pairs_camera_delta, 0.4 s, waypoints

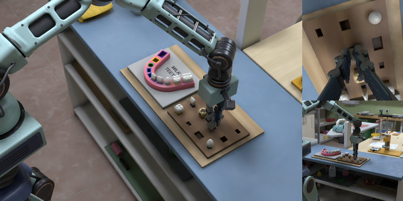R 188 62 1511, 2 65 76, -84 42 -34, 11. Base. Camera 1239, -2 -65 -76

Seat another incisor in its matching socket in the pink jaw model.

position x=-5 y=-31 z=-30 rotation rx=+0.0 ry=+0.3 rz=+0.4 grip=-11 | base forward=+0 left=+0 turn_left=+0.0
